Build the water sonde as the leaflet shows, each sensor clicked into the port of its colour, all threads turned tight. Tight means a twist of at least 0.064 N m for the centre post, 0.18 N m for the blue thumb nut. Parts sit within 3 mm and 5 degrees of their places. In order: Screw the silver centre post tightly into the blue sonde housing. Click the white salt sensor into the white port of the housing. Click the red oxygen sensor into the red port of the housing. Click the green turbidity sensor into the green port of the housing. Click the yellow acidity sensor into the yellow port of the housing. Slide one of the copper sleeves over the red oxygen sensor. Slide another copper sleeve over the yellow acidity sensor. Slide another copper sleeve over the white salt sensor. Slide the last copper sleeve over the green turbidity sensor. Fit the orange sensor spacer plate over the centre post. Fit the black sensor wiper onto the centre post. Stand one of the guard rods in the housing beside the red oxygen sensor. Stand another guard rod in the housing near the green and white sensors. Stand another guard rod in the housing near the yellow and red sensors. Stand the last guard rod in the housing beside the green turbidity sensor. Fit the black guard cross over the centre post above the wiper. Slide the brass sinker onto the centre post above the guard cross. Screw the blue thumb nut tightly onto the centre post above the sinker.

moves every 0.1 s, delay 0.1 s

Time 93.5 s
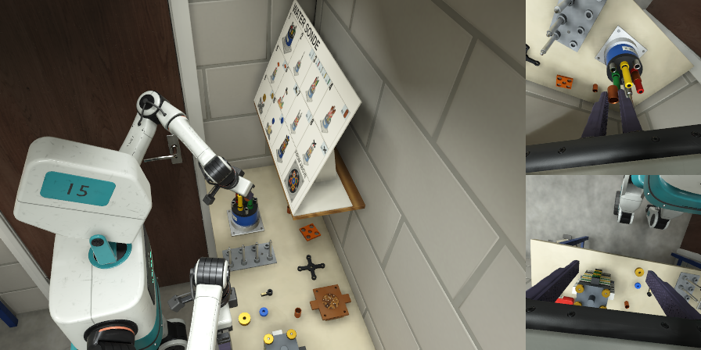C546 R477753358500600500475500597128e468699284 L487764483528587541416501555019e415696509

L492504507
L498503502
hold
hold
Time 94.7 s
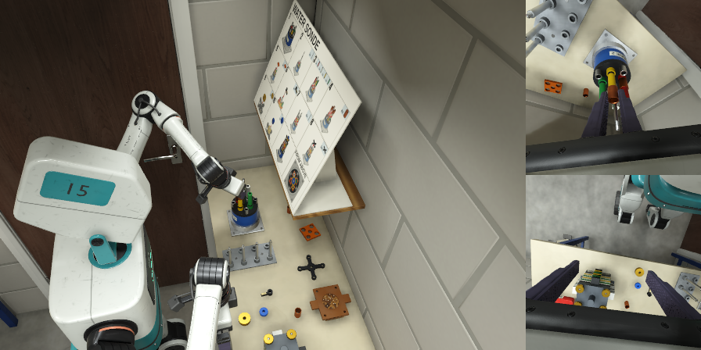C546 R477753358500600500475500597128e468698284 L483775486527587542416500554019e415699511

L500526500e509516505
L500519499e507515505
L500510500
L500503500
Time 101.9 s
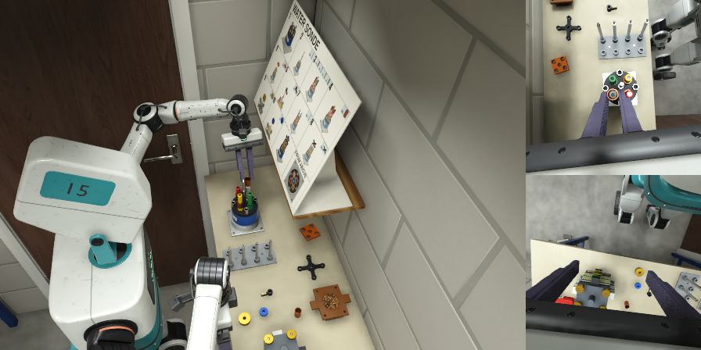C546 R477753358500600500475500597128e469698284 L490766497510594467405500470019e410717521

L502505501
L501509500
L500512500
L500519500
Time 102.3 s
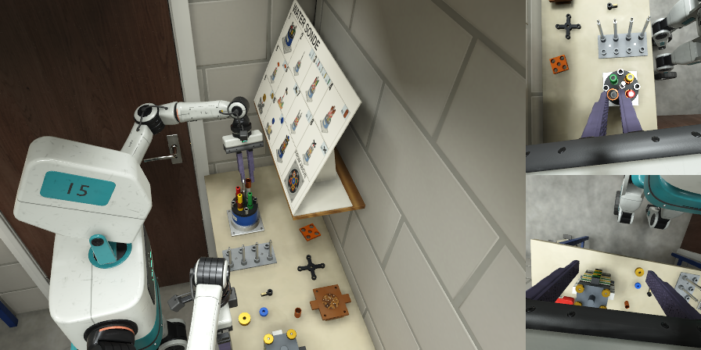C546 R477753358500600500475500597128e469698284 L490769497510594467405499470019e410718521

L500525500
L500528500
L501526500
L501518500
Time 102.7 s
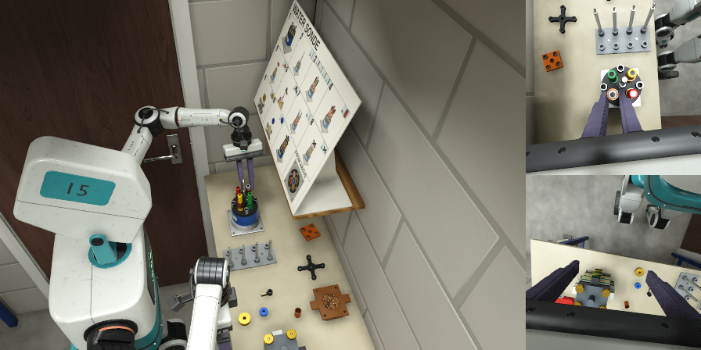C546 R477753358500600500475500597128e469698284 L490781497510594467405499470019e409722522

L501510500500500499500
hold
hold
hold
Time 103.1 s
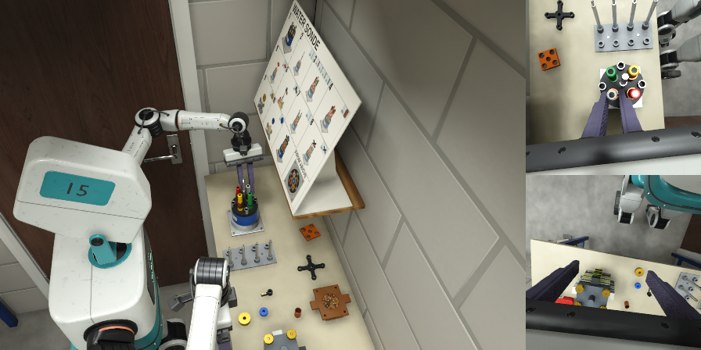C546 R477753358500600500475500597128e469698284 L490783497510594467405500470019e408723522

L500500499500500500510
L500500499500500500508
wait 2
L500500500
hold
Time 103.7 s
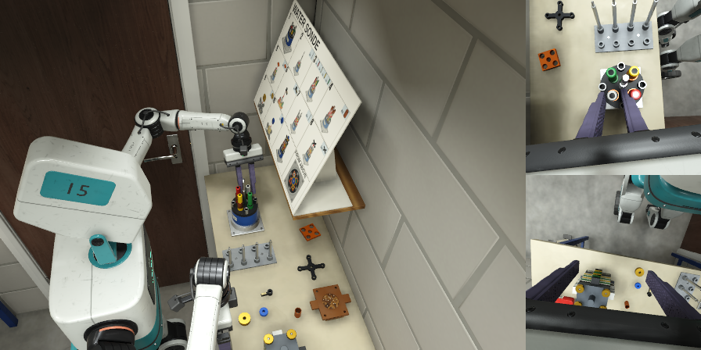C546 R477753358500600500475500597128e469698284 L490783497510594467404500470027e408723522

L500493501
L500479500
L500465500e503485496
L500454500
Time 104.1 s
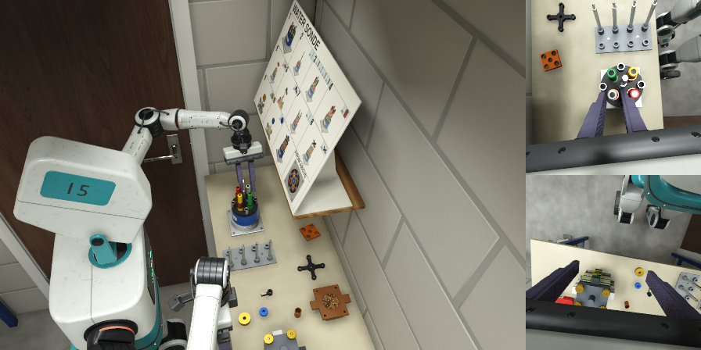C546 R477753358500600500475500597128e469698284 L490777497510594467405500470027e409720521

L500448498
L499447495
L498454489
L497465482
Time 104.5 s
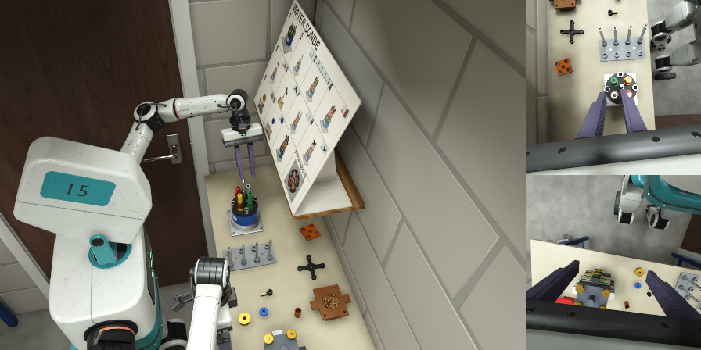C546 R477753358500600500475500597128e468699284 L490755495511594467405500470027e411712519

L497484474
L497507465501499501500e498496499
L498525461501497501500e498501501
L500533461501496500500e501504501
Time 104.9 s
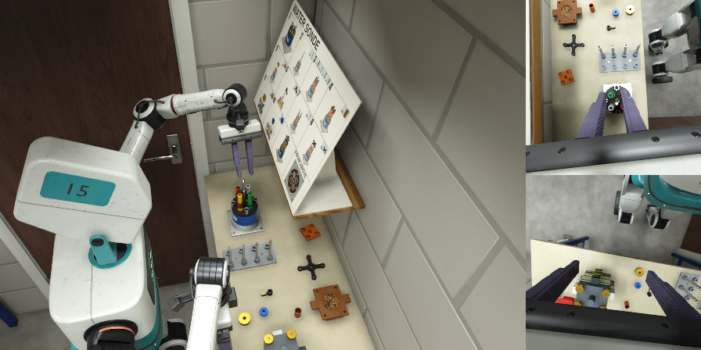C546 R477753358500600500475500597128e468698284 L489752482510594469405500469027e411710518

L502535461502495500511
L504532458502495501500
L507528456502495501500
L509524454502494501500
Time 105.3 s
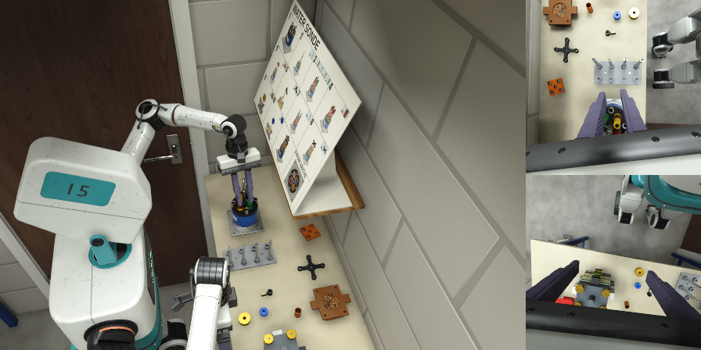C546 R477753358500600500475500597128e468699284 L490766464511596473407500462027e417710516

L512519453502493501500e530487481
L515515452502493501500e534484475
L517511452502494501500
L520509453503494502500
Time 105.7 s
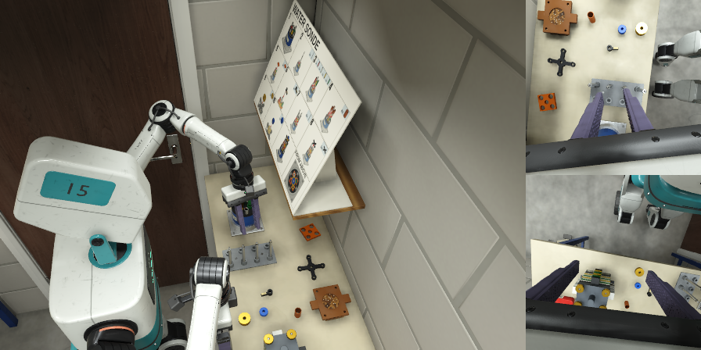C546 R477753358500600500475500597128e469698284 L495774443511597478412500453038e432705505

L523508454503493501500
L526508455502494501500
L528510457501495501500
L531512459501495501500e531503454
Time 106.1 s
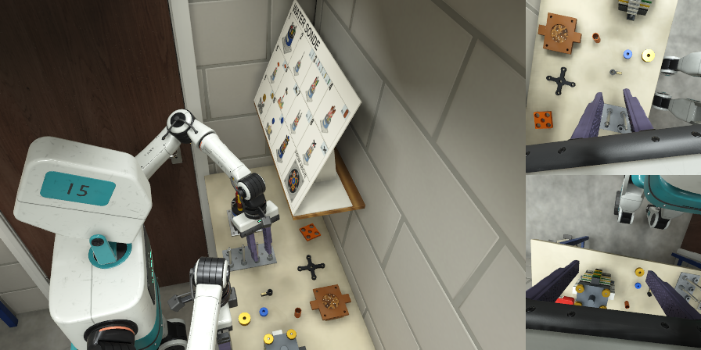C546 R477753358500600500475500597128e469698284 L506778423510598483416499445038e449703486

L533515462502495500500
L534518465
L535523468500498500500
L534528472
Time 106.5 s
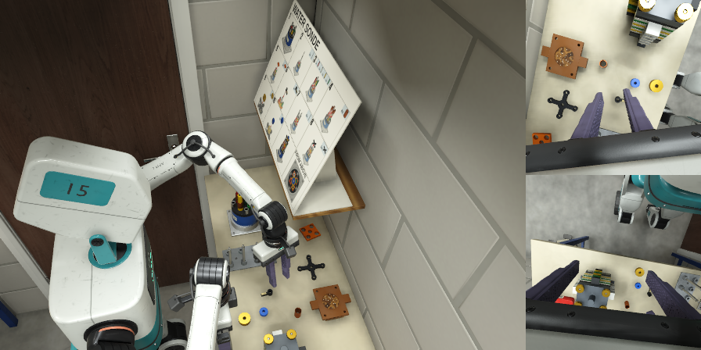C546 R477753358500600500475500597128e468698284 L520785406510599486420499440038e461710464

L529533478500500499500
L521537486
L513533493
L507524499
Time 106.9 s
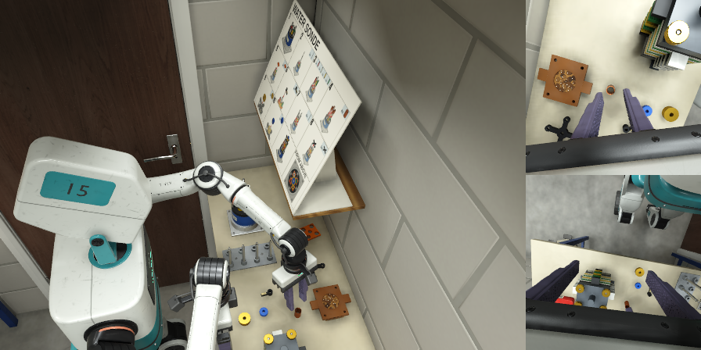C546 R477753358500600500475500597128e468698284 L530800396509599486420499440038e467723452

L503514500
hold
L500501501
L500500501
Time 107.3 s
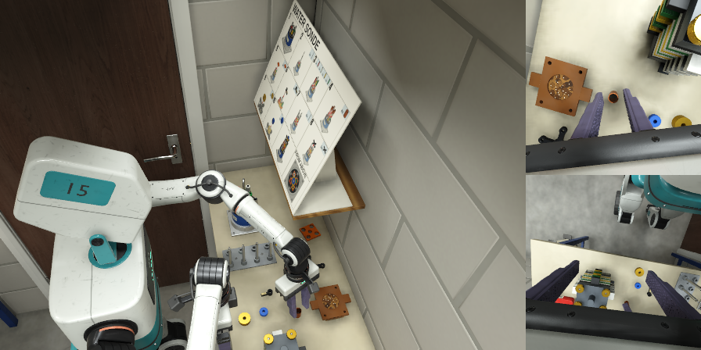C546 R477753358500600500475500597128e468698284 L532805396510599486420500440038e467725451

hold
L500504501
L500512501
L501515501
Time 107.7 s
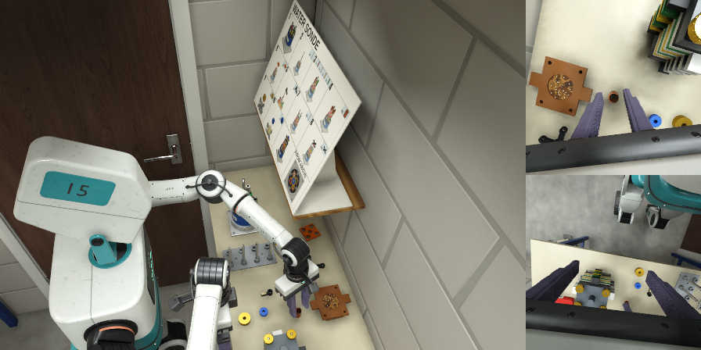C546 R477753358500600500475500597128e469698284 L532807396510599486420500440038e467726452

L501513500
L500509500
L499504500
hold
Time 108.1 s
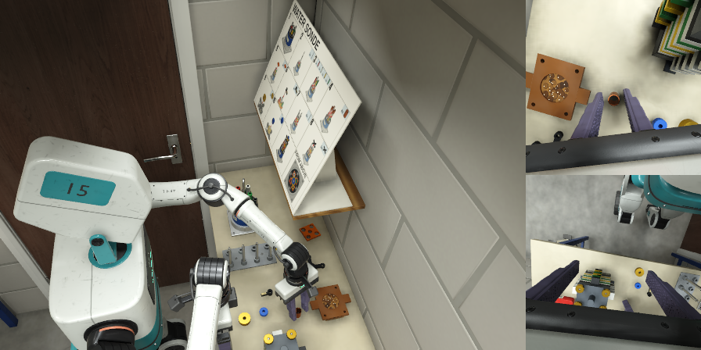C546 R477753358500600500475500597128e469698284 L532812397510599486420500440038e468728451

hold
L501500500500500500462
hold
hold
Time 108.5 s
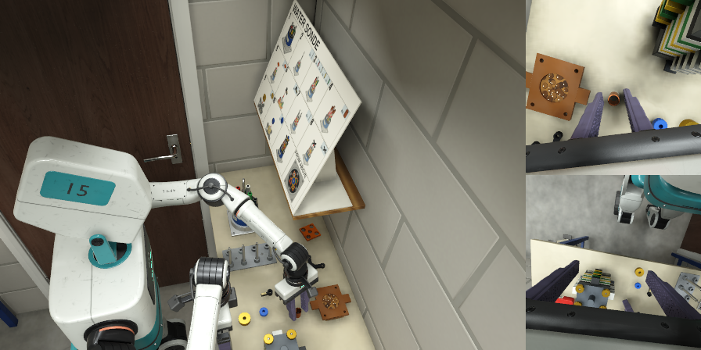C546 R477753358500600500475500597128e469698284 L532812397510599486420500440037e468728451

hold
hold
hold
L495495502
L487488508
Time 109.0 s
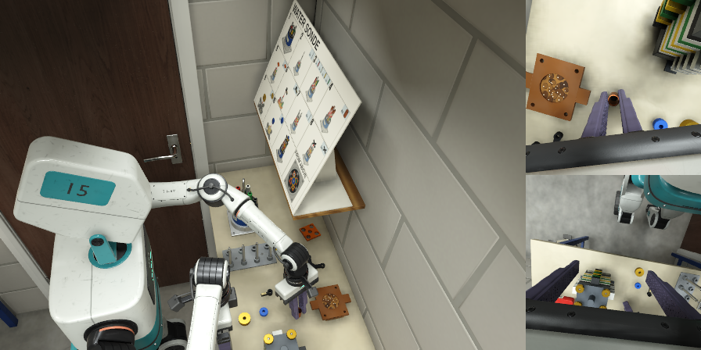C546 R477753358500600500475500597128e469698284 L531812397510599486420500440020e467727452

L479481517
L471477525e487469538
L469475531
L471474536500499501500
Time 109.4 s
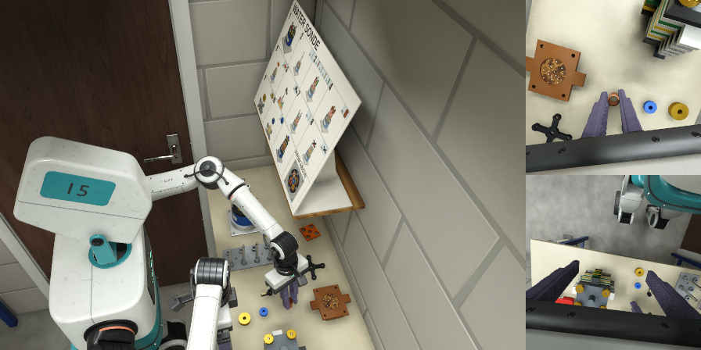C546 R477753358500600500475500597128e468699284 L521803405511598486420500440020e462715468

L476473539500497501500
L480472541500496501500
L484472543500495501500
L486473544501494501500
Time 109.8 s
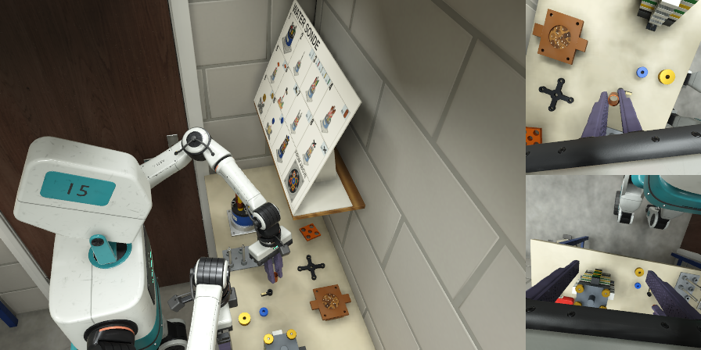C546 R477753358500600500475500597128e468699284 L512791422512598486423500436020e451706486

L487475545501493501500e472487528
L488476546500493501500e471489526
L488477546500493501500
L488479547500493501500
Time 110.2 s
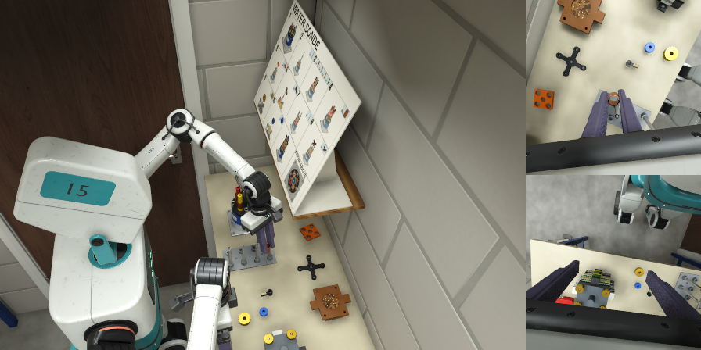C546 R477753358500600500475500597128e468699284 L506780442513598487430500428020e438702499

L487481547501493500500
L487482547501493500500
L486483548501493501500e470500519
L486484548500494501500e471502517
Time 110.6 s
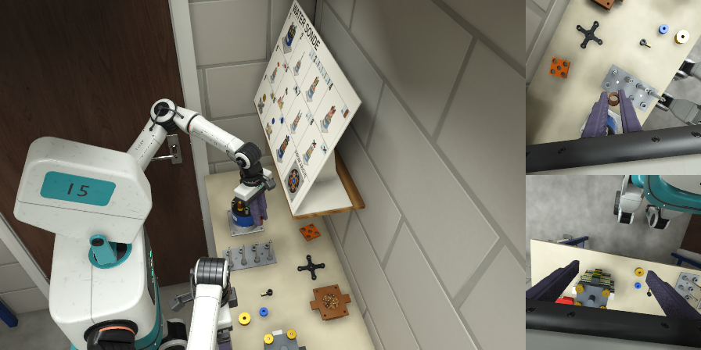C546 R477753358500600500475500597128e468698284 L500771463514598489438500421020e424702509

L486486545500495500500e473504515
L487489541501495500500
L490493532501496500500
L493499521
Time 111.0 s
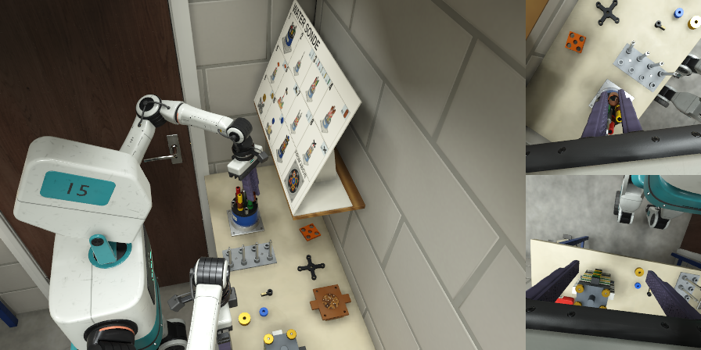C546 R477753358500600500475500597128e468698284 L495766483515598490445500417020e413705515

L497502511
L499502504
hold
hold
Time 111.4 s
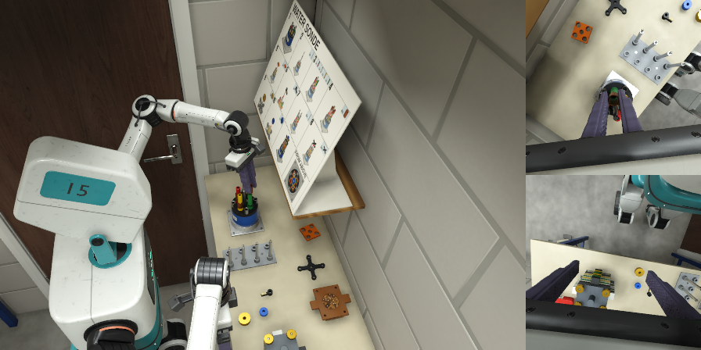C546 R477753358500600500475500597128e469698284 L493766487515598490445500416020e412706516

hold
L501502499
L501505499
L500508500
L500512500
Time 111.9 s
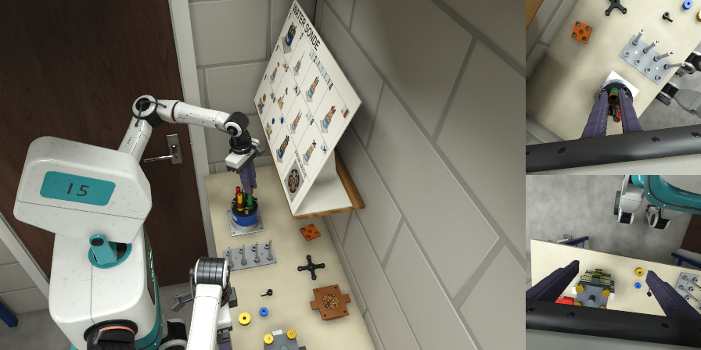C546 R477753358500600500475500597128e469698284 L493768487515598491445500416020e412707516

L500519500
L500525500
L500527500
L500526500
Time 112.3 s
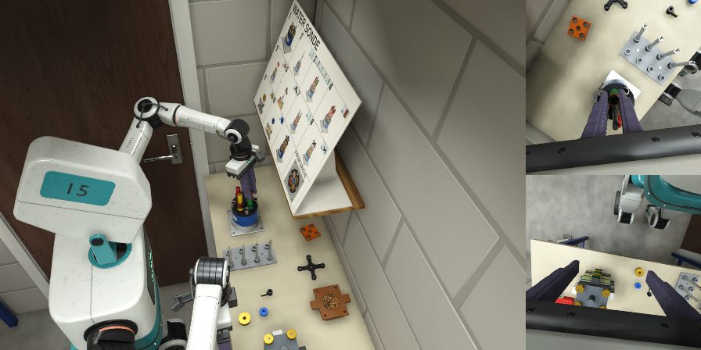C546 R477753358500600500475500597128e469698284 L493777487515598491445500416019e412710518

L500519499e502503500
L500510500
L501503500
hold
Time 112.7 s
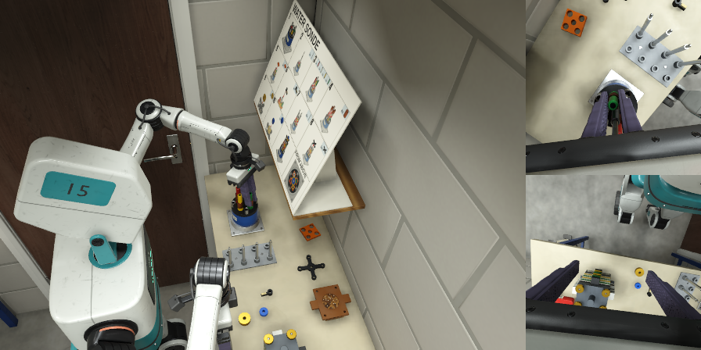C546 R477753358500600500475500597128e468699284 L493784487515598491445500416019e413711518

hold
L500500499500500500510
L500500499500500500507
hold
hold
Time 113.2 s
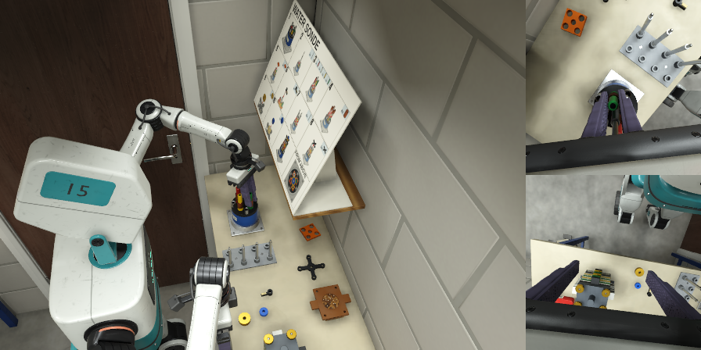C546 R477753358500600500475500597128e468699284 L493784487515598491445500416029e413711518

L500498500
L501487500501506501500
L503477498502512503500
L508480491502515504500
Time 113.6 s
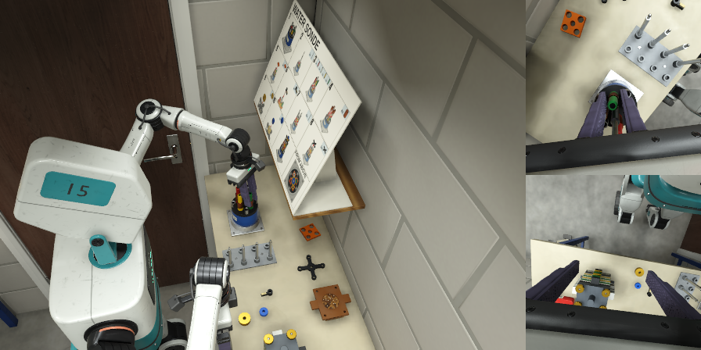C546 R477753358500600500475500597128e468699284 L494780486513599491440500420026e415709516

L512490484503518503500
L511509479505524504500
L507526476506530505540
L499533476507532504540e525503487
